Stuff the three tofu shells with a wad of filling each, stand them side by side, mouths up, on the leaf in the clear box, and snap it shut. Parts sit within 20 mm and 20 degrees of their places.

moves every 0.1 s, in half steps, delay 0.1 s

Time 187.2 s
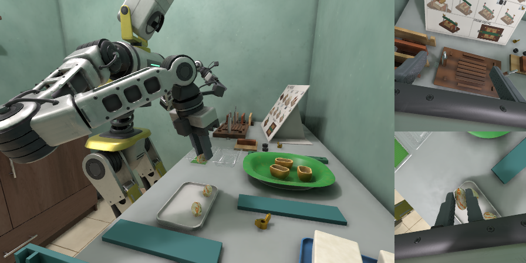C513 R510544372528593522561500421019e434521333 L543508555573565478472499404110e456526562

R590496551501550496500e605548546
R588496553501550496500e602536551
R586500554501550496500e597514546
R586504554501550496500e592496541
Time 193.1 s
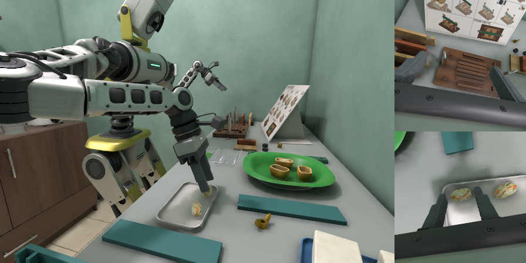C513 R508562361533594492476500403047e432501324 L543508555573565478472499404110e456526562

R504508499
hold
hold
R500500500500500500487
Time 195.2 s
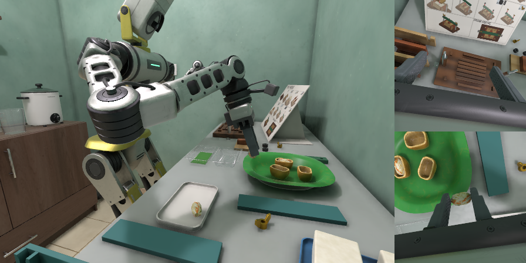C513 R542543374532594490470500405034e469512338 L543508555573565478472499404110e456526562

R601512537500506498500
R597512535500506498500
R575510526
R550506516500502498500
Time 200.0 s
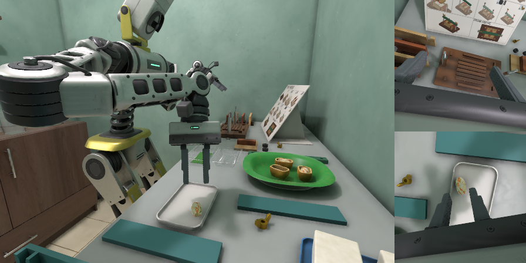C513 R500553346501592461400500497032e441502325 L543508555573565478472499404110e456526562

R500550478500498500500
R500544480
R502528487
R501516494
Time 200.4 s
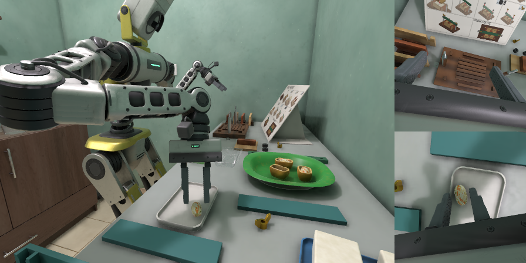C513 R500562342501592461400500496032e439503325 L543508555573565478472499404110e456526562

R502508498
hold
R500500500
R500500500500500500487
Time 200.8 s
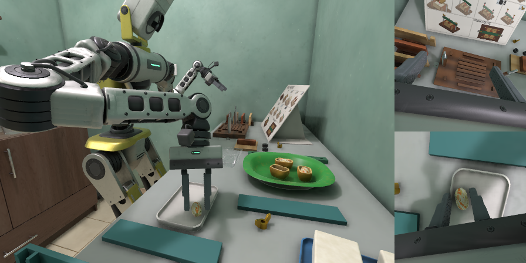C513 R500563341502592461400500496032e439503325 L543508555573565478472499404110e456526562

hold
hold
hold
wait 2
R500482500
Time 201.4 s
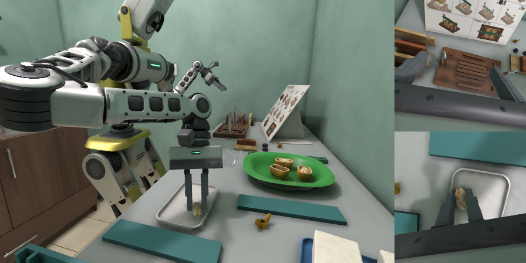C513 R500563341502592461400500496019e439503325 L543508555573565478472499404110e456526562

R500460502
R505434505500498500500
R515416511498494500500
R537428533498488500500
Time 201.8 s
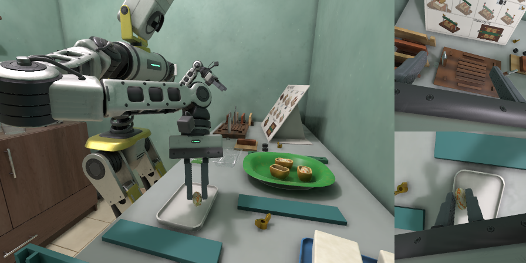C513 R501552342502592461400500495019e441501324 L543508555573565478472499404110e456526562

R561454557498480500500e581512516
R575478566498476500500e597500523
R577490570496476501500e597488527
R578496572498474498500e595478534
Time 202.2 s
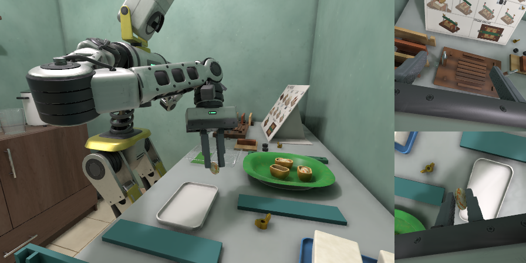C513 R515543354508591460402500480019e460501329 L543508555573565478472499404110e456526563

R580500572498474498500e589468535
R578504572498474498500e584470542
R578504572498474498500
R577506570498474498500
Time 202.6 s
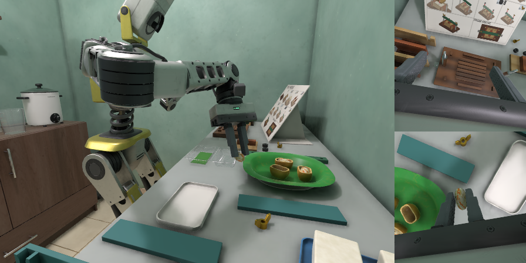C513 R532544371516590460408499461019e479496338 L543508555573565478472499404110e456526563

R579510570498474498500
R577512570499474496500
R573512567499476496500
R555510550500482498500
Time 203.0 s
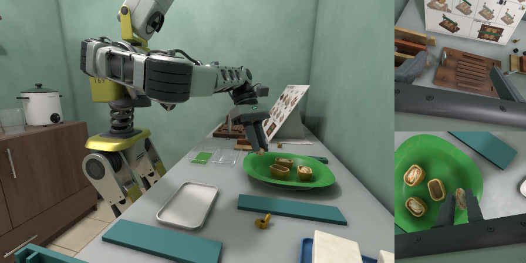C513 R549546386525589463417500444019e492497352 L543508555573565478472499404110e456527563

R535506534500488498500
R517502515500494498500
hold
hold
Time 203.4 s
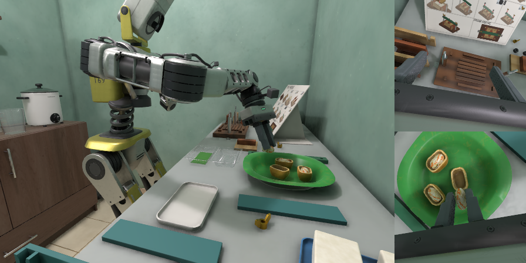C513 R556547392528589464422500438019e495497356 L543508555573565478472499404110e456527562

hold
hold
R508508490
R516518480
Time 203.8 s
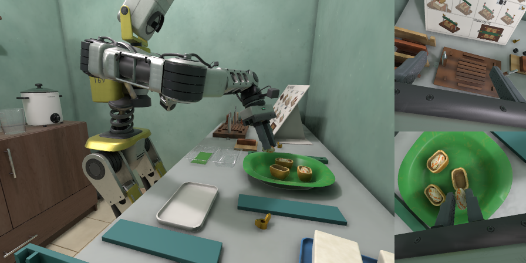C513 R556547392529589464422500438019e495497356 L543508555573565478472499404110e456527562

R524532469
R527542464
R519540474
R510528488
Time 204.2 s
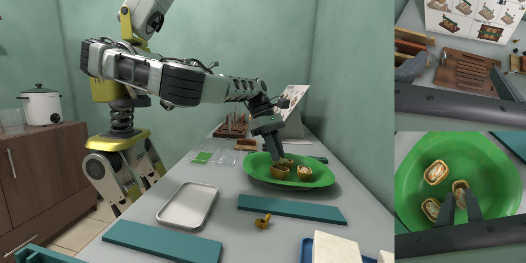C513 R562555385528589464422500438019e493500356 L543508555573565478472499404110e456527562

R504518497
R502510500500500500509
R500504500
hold
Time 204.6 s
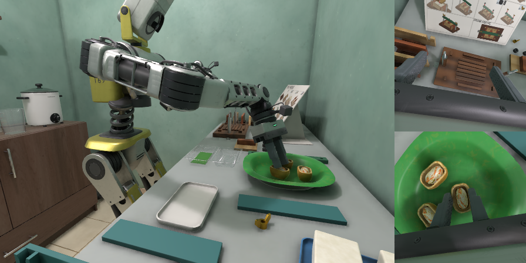C513 R562558384528589464422500438028e493501356 L543508555573565478472499404110e456527562

R500500500
hold
hold
hold
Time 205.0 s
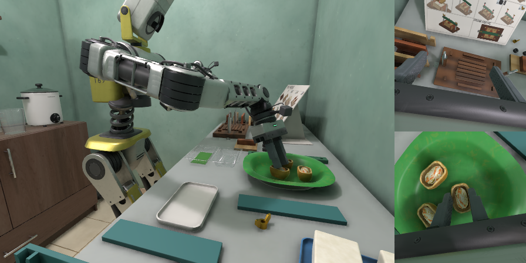C513 R562558384528589464422500438028e493501356 L543508555573565478472499404110e456527562

R500482500500498500500
R504464499500494500500
R520454498502474502500
R536456497503454504537
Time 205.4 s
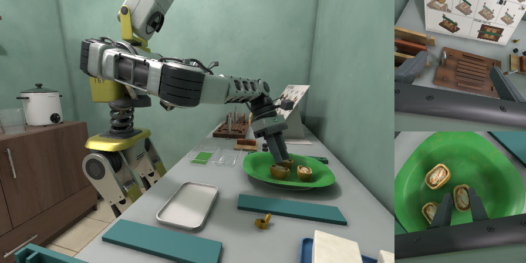C513 R563553384530589466425500434028e493499355 L543508555573565478472499404110e456527562

R544470495503444504500
R544486495502444502500
R534496497502456502500
R522500498500470502500
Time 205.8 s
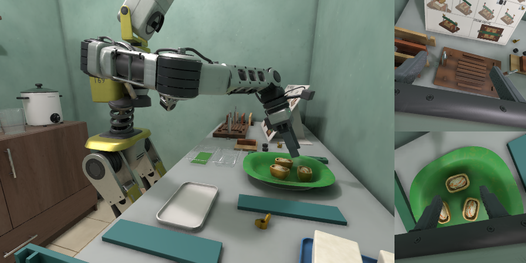C513 R573547383539591483459500409065e492495352 L543508555573565478472499404110e456527562

R512500498500484500500
hold
hold
hold
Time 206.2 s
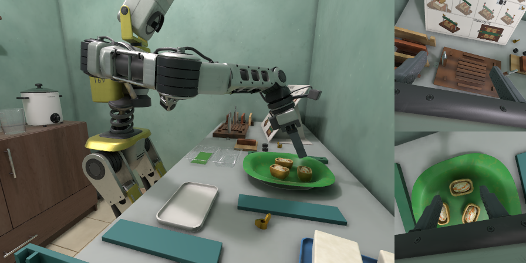C513 R575547383540591486466500406065e492495352 L543508555573565478472499404110e456527562

hold
hold
R498500500
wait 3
R504512499
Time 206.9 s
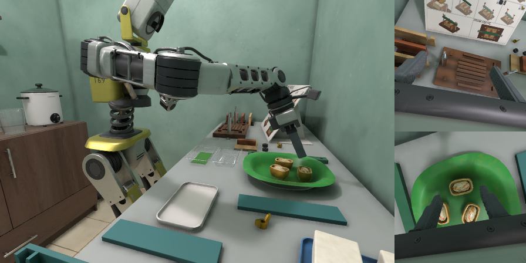C513 R574547383540591486466500406065e492495352 L543508555573565478472499404110e456527562

R509524496
R517540494
R523550493
R519542494
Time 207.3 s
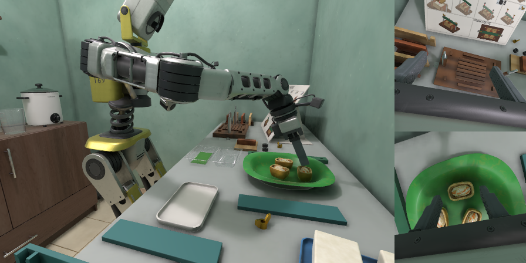C513 R578555382540591486466500406065e493498355 L543508555573565478472499404110e456527562

R511528494
R507516496
R504508499
hold
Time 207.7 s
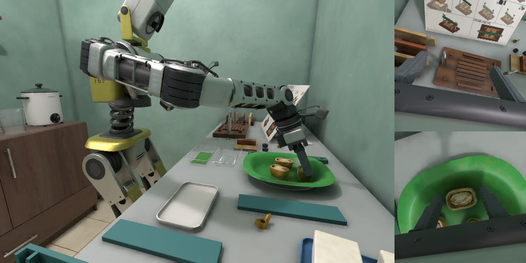C513 R580560381540591486466500406065e494500357 L543508555573565478472499404110e456527562

R500502500
hold
R500500500
hold
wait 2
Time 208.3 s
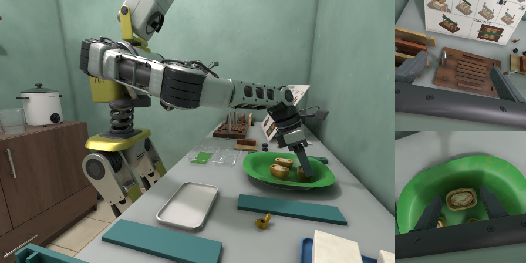C513 R580560381540591486466500406065e494500357 L543508555573565478472499404110e456527562

R500498500
hold
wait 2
R500500500500502500489
hold
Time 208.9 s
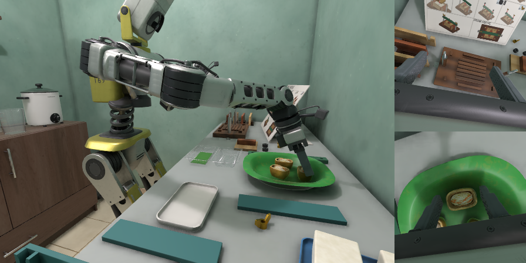C513 R580560381540591486466500406064e494500357 L543508555573565478472499404110e456527562

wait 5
R500502500
hold
hold
hold
R500504500
hold
hold
R500486500
R498466500500498500500
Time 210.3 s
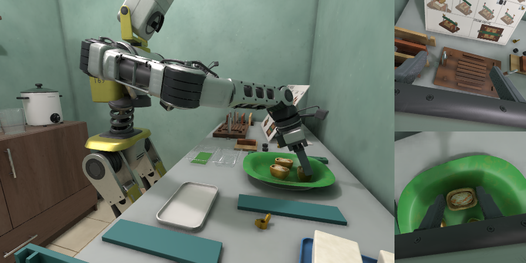C513 R580560381540591485465500406055e494500357 L543508555573565478472499404110e456527562

R489438506500492500500
R475422515500484500500
R449438529500468500500
R425466542500454500500e461482447
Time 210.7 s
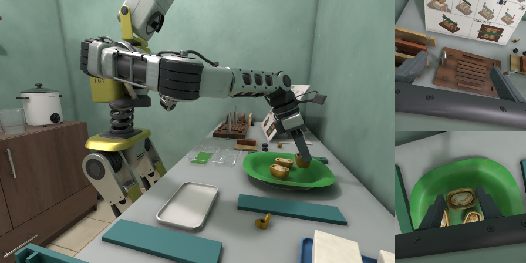C513 R577548383541591488471500404054e493495353 L543508555573565478472499404110e456527562

R414484548500448500500e457488450
R410490551500444502500
R408496551500444502500
R409500553500444500500
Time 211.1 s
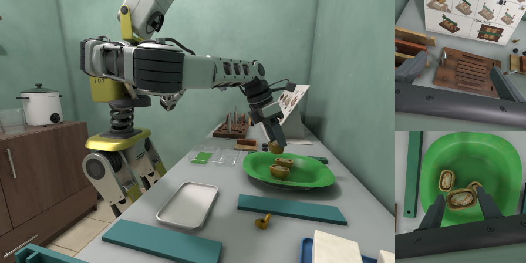C513 R556542394542591506514500401054e481493339 L543508555573565478472499404110e456526562

R409502553500444500500
R411504553502444502500
R410506551500444502500
R410508551500444502500e478498484
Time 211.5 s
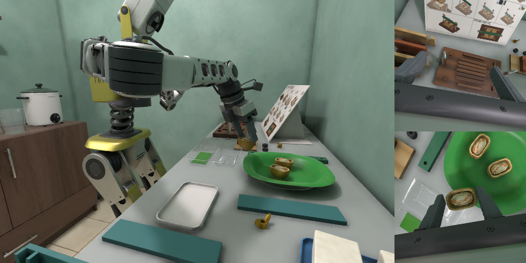C513 R537543406536590523554500416054e474493334 L543508555573565478472499404110e456526562

R410508551500446502500
R410508551500446502500
R412512550500446500500
R418512547502450500500
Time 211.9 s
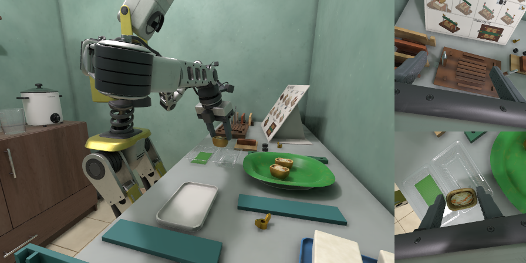C513 R517544417523591535584500445054e472494333 L543508555573565478472499404110e456527562

R436508535502462502500
R460506522500474502500
R480504512
hold
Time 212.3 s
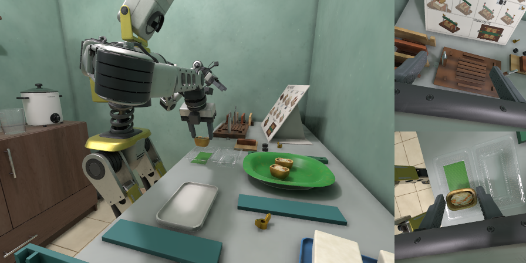C513 R504546424513591540595500468054e472496334 L543508555573565478472499404110e456527562

R500500500500500500500
hold
R500502498
R498510488
R494522481
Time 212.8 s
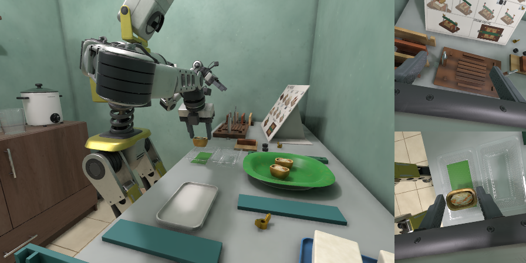C513 R504547423513591540595500468054e471496333 L543508555573565478472499404110e456527562

R494542483e480510492
R498554490e487516497
R499548494
R498532498
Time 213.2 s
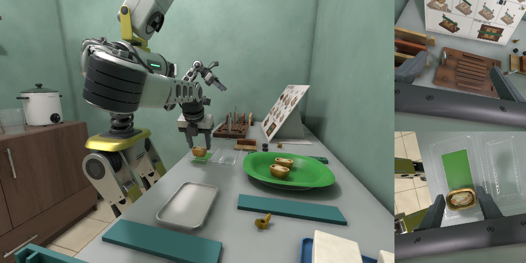C513 R503556420513591540595500469054e468498332 L543508555573565478472499404110e456526562

R500518500
R500510500500500500505
R500506500
hold
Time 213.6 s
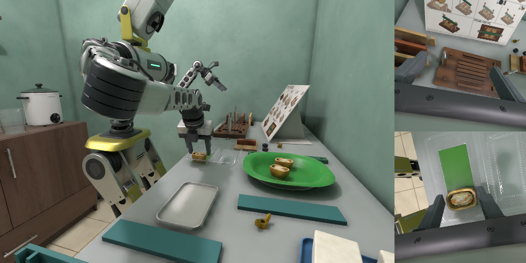C513 R503560420513591540595500468059e467501332 L543508555573565478472499404110e456527562

hold
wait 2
R500482500
R504462497
R520444486500506500500
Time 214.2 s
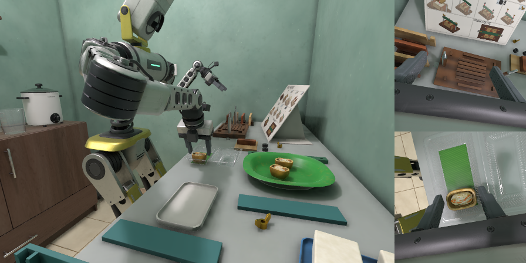C513 R503559420513591540595500469059e468500332 L543508555573565478472499404110e456527562

R540434474500512500505
R560450461500518500500
R578476450500522500500
R585490444500524500500
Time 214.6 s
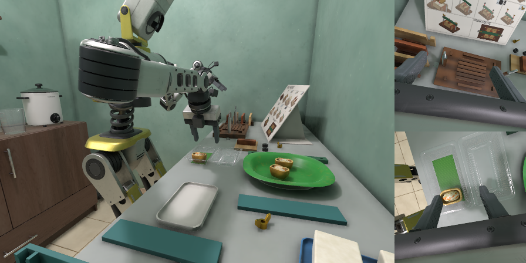C513 R513546413518591539591500459064e467494330 L543508555573565478472499404110e456527562

R586494442500526500500e507488503
R586498442500526500500e509490502
R587502444500526500500e513494505
R587506444500526500500
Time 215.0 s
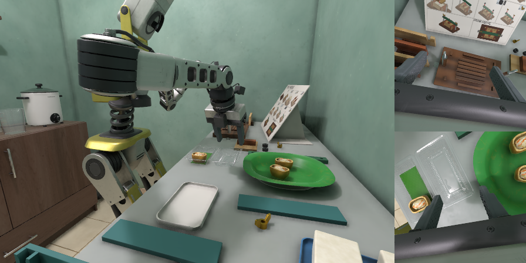C513 R533545401524591535581501442064e469492331 L543508555573565478472499404110e456527562

R586508442498526498500
R583508444498526498500
R577508448500524500500
R559508459500518500500
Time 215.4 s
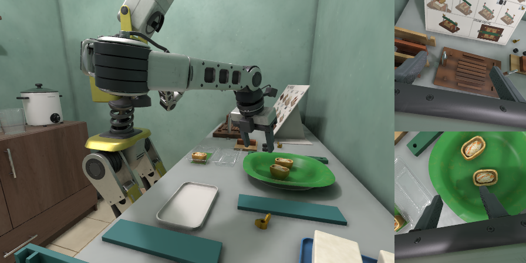C513 R551546388531591529568500427064e474493334 L543508555573565478472499404110e456526562

R540506474500512498500
R520502488
hold
hold
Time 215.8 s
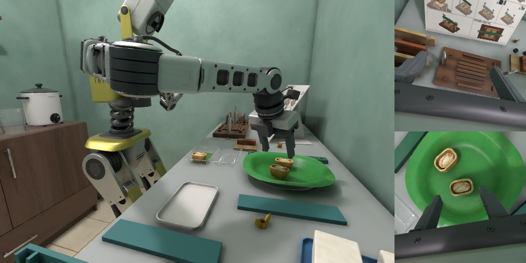C513 R559548383533591527563500422064e476493336 L543508555573565478472499404110e456527562

hold
R503512504
R507526507500502500500
R513540512
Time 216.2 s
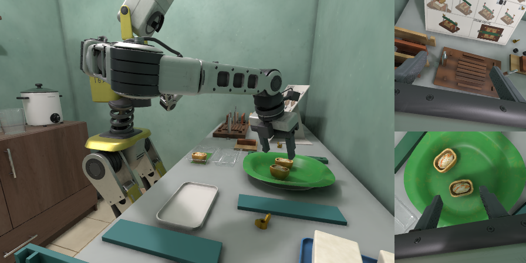C513 R559549384533591527563500422064e477493336 L543508555573565478472499404110e456526562

R517548513
R515544511
R510530508
R505516505
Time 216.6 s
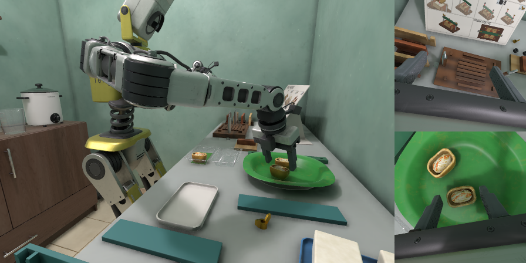C513 R563559386533591527562500422064e480498340 L543508555573565478472499404110e456526562

R502506502
R502502502
hold
R500500500
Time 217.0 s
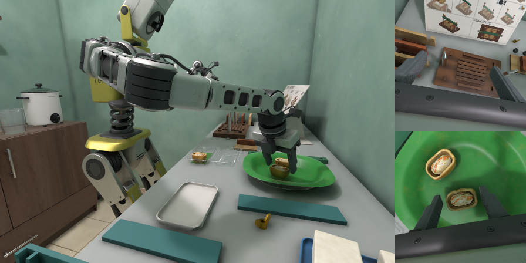C513 R563560387533591526562500422064e481499341 L543508555573565478472499404110e456526562

hold
R500500500500500500490
R500500500
hold
hold
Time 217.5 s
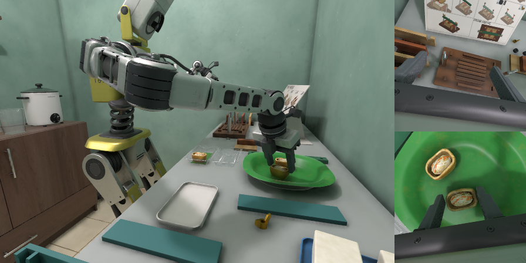C513 R563560387533591526562500422055e481499341 L543508555573565478472499404110e456526562

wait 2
R500480500
R498458502
R484434511500496500500
R466424523500490500500
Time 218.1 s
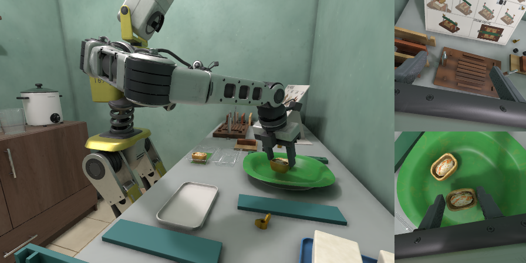C513 R562552388533591527563500422055e480495339 L543508555573565478472499404110e456527562

R441442543500484500500
R422470559500478502500e480482482
R413490565500474502500e480488484
R411496565500472500500
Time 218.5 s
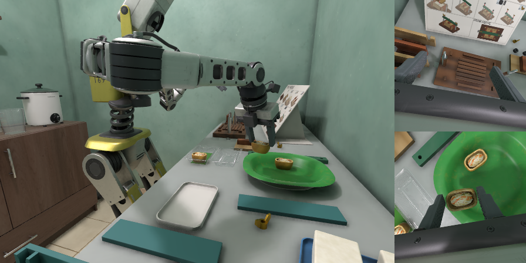C513 R546543399528591531574500433055e476491335 L543508555573565478472499404110e456526562

R409502565500472500500
R410504567500474502500
R412508567500474502500
R412510567500474500500
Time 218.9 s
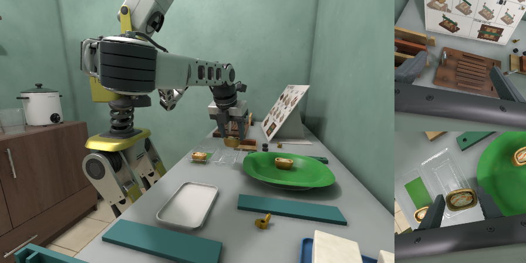C513 R526544414521591536586500450055e474492334 L543508555573565478472499404110e456526562

R411512565500474500500
R417512562500474502500
R436508548500480502500e517506511
R457506531500488500500e514500509
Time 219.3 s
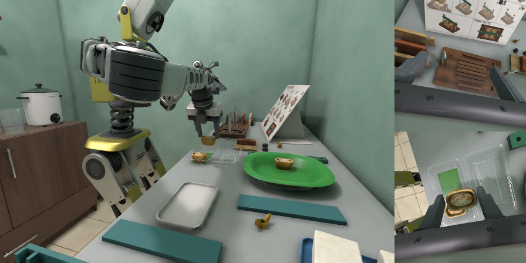C513 R508546427514591539594500466055e477495337 L543508555573565478472499404110e456526562

R481502516502494500500
R495502505
hold
hold
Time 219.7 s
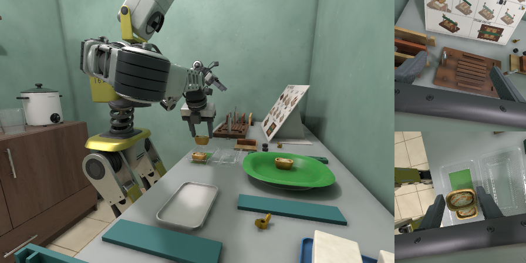C513 R506547429514590540595500469055e478495337 L543508555573565478472499404110e456527563

hold
hold
R503512504
R504528507
R501544506
